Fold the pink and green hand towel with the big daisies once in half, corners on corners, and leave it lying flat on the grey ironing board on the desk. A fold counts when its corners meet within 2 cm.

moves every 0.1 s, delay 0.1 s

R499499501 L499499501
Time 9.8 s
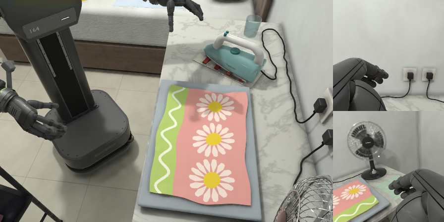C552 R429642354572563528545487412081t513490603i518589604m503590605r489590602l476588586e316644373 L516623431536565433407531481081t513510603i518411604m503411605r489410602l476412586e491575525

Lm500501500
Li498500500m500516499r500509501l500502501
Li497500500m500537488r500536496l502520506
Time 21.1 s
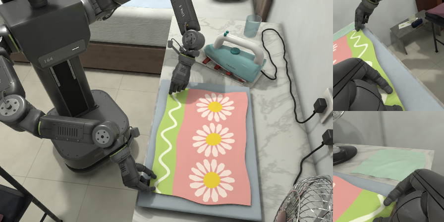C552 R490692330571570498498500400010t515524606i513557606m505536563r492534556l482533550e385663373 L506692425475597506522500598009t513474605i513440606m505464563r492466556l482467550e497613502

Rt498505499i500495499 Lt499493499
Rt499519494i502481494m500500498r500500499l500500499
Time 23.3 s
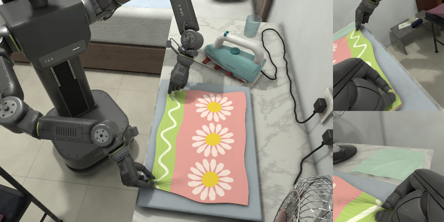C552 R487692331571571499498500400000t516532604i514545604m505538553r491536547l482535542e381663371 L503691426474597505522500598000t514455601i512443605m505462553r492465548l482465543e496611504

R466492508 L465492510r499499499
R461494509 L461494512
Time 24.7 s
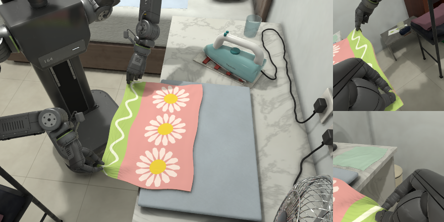C552 R448690342571570499498500400000t515532604i514545604m505538553r491536547l482535542e342664362 L464689436475597506522500598000t514455601i512443605m505462553r492464547l482465543e485598511

hold
hold
R500492499 L500493502
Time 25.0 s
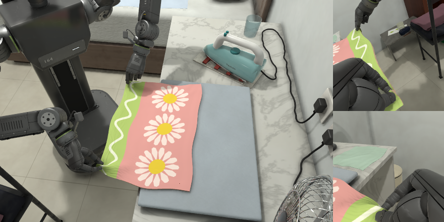C552 R448690342571571499498500400000t515532604i514545604m505538553r491536547l482535542e342664362 L464689436475597506522500598000t514455601i512443605m505462553r492464547l482465543e485598511

R502485498499501500500 L502486501
R505475498 L505476501
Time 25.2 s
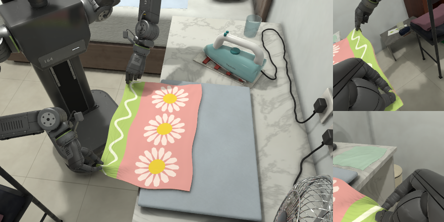C552 R448689342571571499498500400000t515532604i514545604m505538553r491536547l482535542e342664362 L464688436475597506522500598000t514455601i512443605m505462553r492464547l482465543e484597512

R509468498 L509469500e490493516
R518461497498500500500 L518462499500499501500e492497520
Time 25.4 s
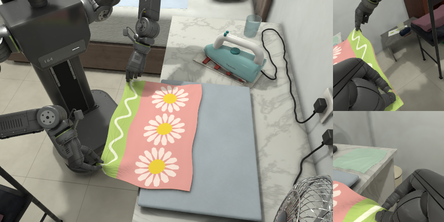C552 R449685341571571498497500400000t515532604i514545604m505538553r491536547l482535542e344662362 L465684436475597506522500598000t514455601i512443605m505462553r492464547l482465543e482595514

R526457495497500499500 L527459498501499502500e498504522
R537461494496500499500 L537463496501499503500e504508515
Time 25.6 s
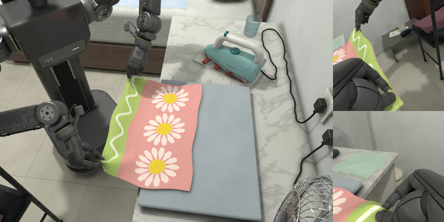C552 R452678341571571498498499400000t515532604i514545604m505538553r491536547l482535542e348659361 L468678435474596505521500598000t514455601i512443605m505462553r492464547l482465543e481595518

R544469493496500499500 L545470495501499503500e509511506
R550481492496500499500 L551482494501498503500e514513497
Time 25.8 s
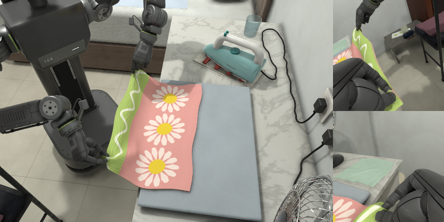C552 R461671340571570496498497400000t515532604i514545604m505538553r491536547l482535542e356656362 L476670434472596506520500598000t514455601i512443605m505462553r492464547l482465543e482597520

R553492492496500498500 L554493494501498503500
R554503492495500498500 L554504494501498503500
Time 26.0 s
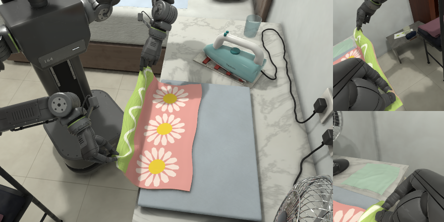C552 R468669339571570496498496400000t516532604i514545604m505538553r491536547l482535542e364655363 L483668433470595506520500598000t514455601i512443605m505462553r492464547l482465543e485599518

R553512492495501498500 L554513494501499503500
R551519492495501498500 L552520494501499503500
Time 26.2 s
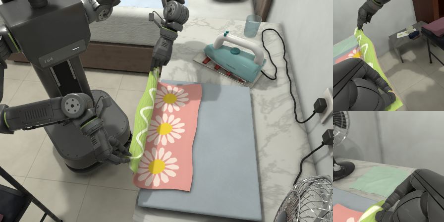C552 R477670337572569494499493400000t516532604i514545604m505538553r491536547l482535542e373655366 L492669432468595506519500598000t514455601i512443605m505462553r492464547l482465543e489603515

R548524492496500498500e549502523 L550525494501498502500
R543525493496500498500e545502525 L544526495500498502500
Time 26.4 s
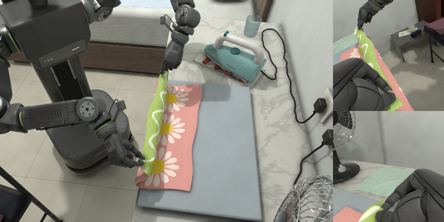C552 R486674336572568493498491400000t516532604i514545604m505538553r491536547l482535542e382656370 L502673431466594506518500598000t514455601i512443605m505462553r492464547l482465543e493607512

R536523493496500498500e542501525 L538526496
R529522495e538502525 L530523497500499501500
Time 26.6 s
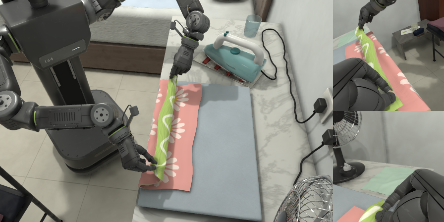C552 R494678335573568492499489401000t516532604i514545604m505538553r491536547l482535542e389656374 L509678429465593506517500599000t514455601i512443605m505462553r492464547l482465543e496612508

R523520495497501499500e533501525 L524520498501499501500
R517515496 L518516498
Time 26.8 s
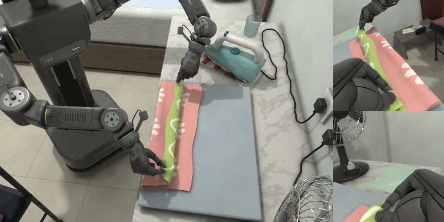C552 R499682334573567491499488401000t516532604i514545604m505538553r491536547l482535542e394656378 L514682429464593506516500599000t514455601i512443605m505462553r492464547l482465543e498615505

R511510497 L513512499
R505506498 L507507500
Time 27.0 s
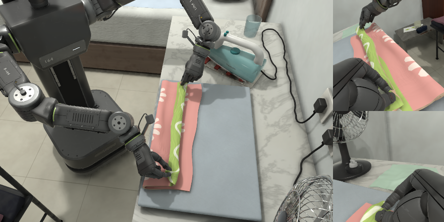C552 R503685334574567490498487401000t516532604i514545604m505538553r491536547l482535542e398656381 L518685428463593506516500599000t514455601i512443605m505462553r492464547l482465543e499617503

hold
R499500499499500500500
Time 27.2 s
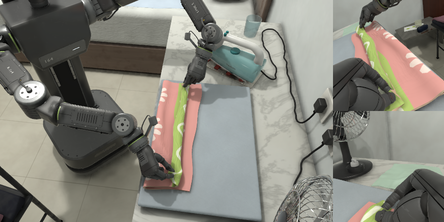C552 R504686333574567490498487401000t516532604i514545604m505538553r491536547l482535542e399657382 L519686428463593506516500599000t514455601i512443605m505462553r492464547l482465543e499618503

R498499499 L499499502500500500500
hold
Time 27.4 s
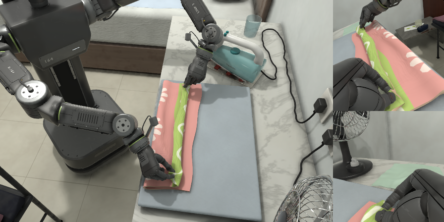C552 R504686333574567490499486401000t516532604i514545604m505538553r491536547l482535542e399657383 L519686428463593506516500599000t514455601i512443605m505462553r492464547l482465543e499618503

hold
R491493500 L493494502
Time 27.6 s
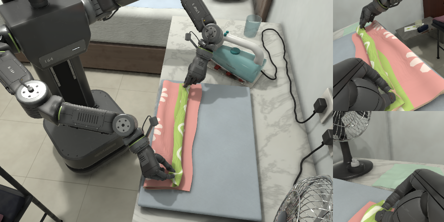C552 R504686333574567490499486401000t516532604i514545604m505538553r491536547l482535542e399657383 L519686428463593506516500599000t514455601i512443605m505462553r492464547l482465543e499618503

R483487502501501500500 L486488503500500499500
R473478503 L475479505500501498500
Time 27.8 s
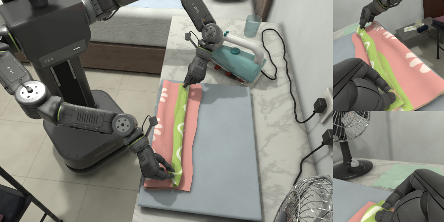C552 R502685334574567489498486401000t516532604i514545604m505538553r491536547l482535542e396656380 L518685428463593506515500599000t514455601i512443605m505462553r492464547l482465543e499617504

R465473504502501500500 L467473507
R460470505503500500500 L461470507500502498500
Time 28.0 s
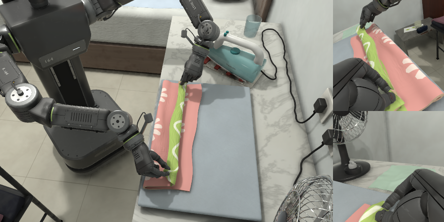C552 R497681335574567490498487401000t516532604i514545604m505538553r491536547l482535542e390654375 L513681429464593506516500599000t514455601i512443605m505462553r492464547l482465543e497613507

R457471506503500501500 L458471508500502497500
R455474506503500501500 L456474508
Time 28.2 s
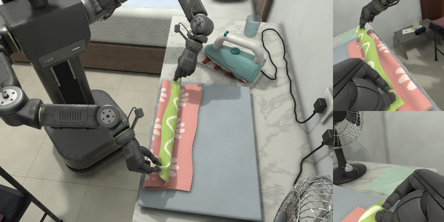C552 R490676336574567491498489401000t516532604i514545604m505538553r491536547l482535542e383652370 L506676430466594506517500599000t514455601i512443605m505462553r492464547l482465543e494609511

R454477506503500501500 L454477508500501498500
R453481506503500501500 L452481508500502498500
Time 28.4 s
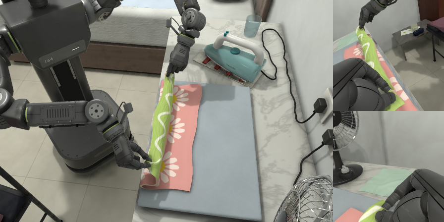C552 R483672337573568492498491400000t516532604i514545604m505538553r491536547l482535542e375650367 L499672431467594505517500598000t514455601i512443605m505462553r492464547l482465543e490605514

R453485505503500501500 L452485508500502497500
R458491504503500501500 L459491508
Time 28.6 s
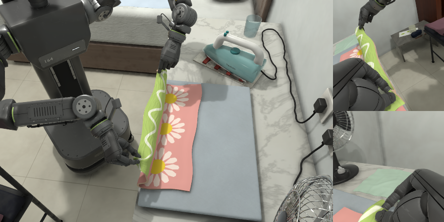C552 R475670338573568493498492400000t516532604i514545604m505538553r491536547l482535542e368648364 L491669432469595506518500598000t514455601i512443605m505462553r492464547l482465543e487601517

R468495503502500501500 L469495506e490492509
R487497501 L488498504i507534482
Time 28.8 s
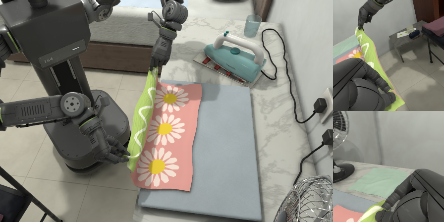C552 R469669339573568494498494400000t516532604i514545604m505538553r491536547l482535542e362648363 L485668433470595506519500598000t514455601i512443605m505462553r492464547l482465543e484599519

R505499499 L507499500
R521501496499500500500 L525502498501500502500
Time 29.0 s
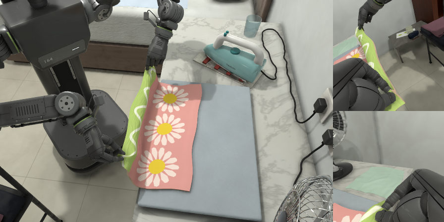C552 R469669339573569495498494400000t516532604i514545604m505538553r491536547l482535542e362648363 L485668433470595506519500598000t514455601i512443605m505462553r492464547l482465543e485599519

R530505495497500500500 L537506496
R533509495496500499500 L543510495501499502500
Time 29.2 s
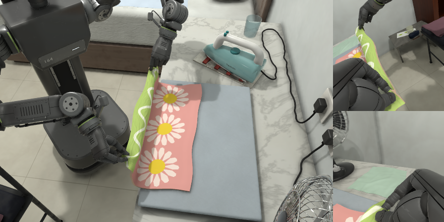C552 R474669338572569494498494400000t516532604i514545604m505538553r491536547l482535542e367648364 L491669432469595506519500598000t514455601i512443605m505462553r492464547l482465543e487601517

R533512495 L544514495500499502500
R531516495497501499500 L543517495500499502500
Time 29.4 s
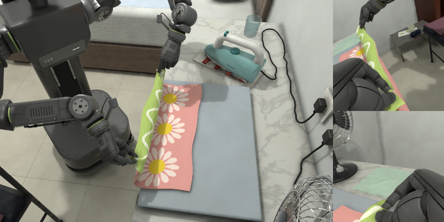C552 R480672337573568493499492400000t516532604i514545604m505538553r491536547l482535542e372649366 L498671431468594506518500598000t514455601i512443605m505462553r492464547l482465543e490604514

R530519495497501499500 L542520495500499502500
R530521495496500498500 L541523496501499502500
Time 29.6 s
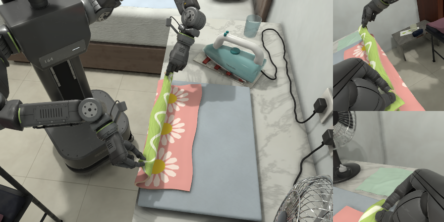C552 R487676336573568492498490401000t516532604i514545604m505538553r491536547l482535542e378651368 L508675430466594506518500598000t514455601i512443605m505462553r492464547l482465543e493608511

R529523494 L539524496501498502500
R526523495497500499500 L534523496
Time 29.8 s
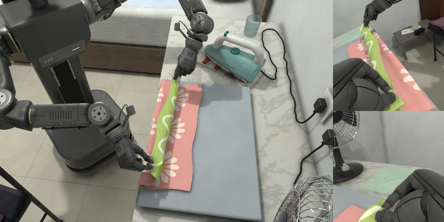C552 R491679336574567491499489401000t516532604i514545604m505538553r491536547l482535542e383653370 L513678429464593506517500599000t514455601i512443605m505462553r492464547l482465543e496612507

R522521495497501499500 L528521497500499501500
R516516497 L521517498
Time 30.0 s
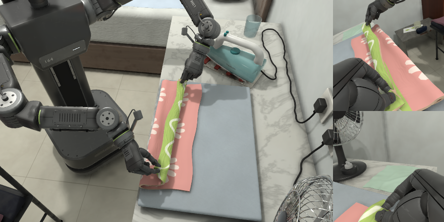C552 R495683335574567490499487401000t516532604i514545604m505538553r491536547l482535542e388655373 L518682428464593506516500599000t514455601i512443605m505462553r492464547l482465543e498616504

R512512497 L514513499
R506506498 L508508500
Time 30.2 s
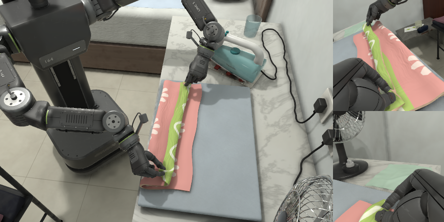C552 R498685335574566490498486401000t516532604i514545604m505538553r491536547l482535542e391657376 L521685428463593506516500599000t514455601i512443605m505462553r492464547l482465543e500619502

hold
R499500499499500500500
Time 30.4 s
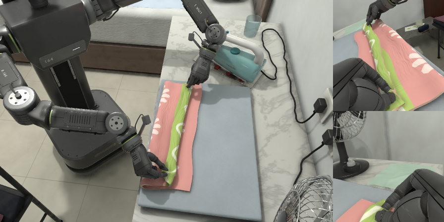C552 R499686335574566489498486401000t516532604i514545604m505538553r491536547l482535542e392657377 L522686428463593506516500599000t514455601i512443605m505462553r492464547l482465543e500619501

hold
hold
R500500498 L500499501
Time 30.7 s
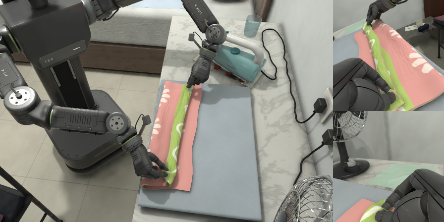C552 R499686335574566489499486401000t516532604i514545604m505538553r491536547l482535542e392657377 L522686428463593506516500599000t514455601i512443605m505462553r492464547l482465543e500620501

R503499498
R503499497 L500499501
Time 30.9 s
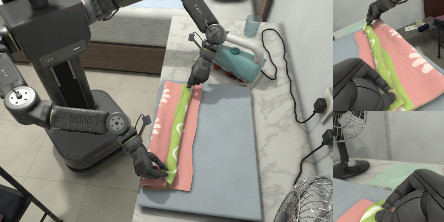C552 R499686334574566489498486401000t516532604i514545604m505538553r491536547l482535542e393657377 L523686428463593506516500599000t514455601i512443605m505462553r492464547l482465543e500620501

R503499498 L500499502t504475482i506534483
Rt501527486i505478487m500500502r500500501l500500501 Lt502485490i505527489m500501502r500501501l500500501
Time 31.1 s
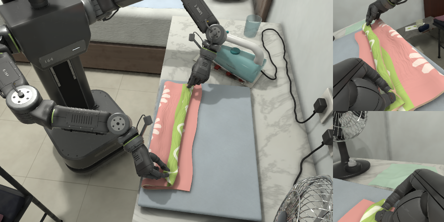C552 R500686334574566489498486401000t516532604i514545604m505538553r491536547l482535542e394657378 L523686428463593506516500599000t514455601i512443605m505462553r492464547l482465543e500620501

Rt498506497i501497498m500500504r500498503l501498504 Lt500507500i502512497m500502506r500501502l500501503
Rt497490500i499512501m500498507r500499505l501498506 Lt499523503i500500501m500501506r500502507l500501504
